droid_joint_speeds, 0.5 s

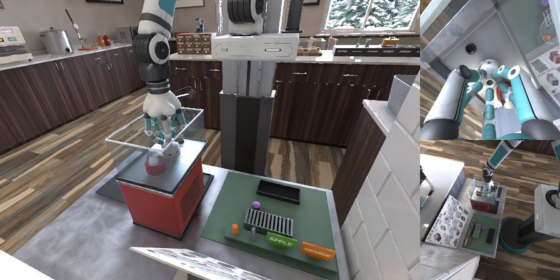R joints 15 41 110 1 29 -15, 536 -122 266, 0 1 -100, 100 0 0, 31, tips 0 -23 146, 22 -7 146, 14 19 146, -14 18 146, -22 -7 146. Torso joints 847. Base. Camera 976 197 576, -79 -32 -53, -35 93 -4

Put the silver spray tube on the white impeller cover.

[-0.20, -0.24, -0.18, 0.01, 0.43, 0.10, 0.82, 0.000, 0.000, 0.000, 0.000, 0.000, 0.002, 0.000, 0.000, 0.000, 0.000, 0.000, 0.000, 0.000, 0.000, 0.000, 0.000, 0.000, 0.000, 0.000]
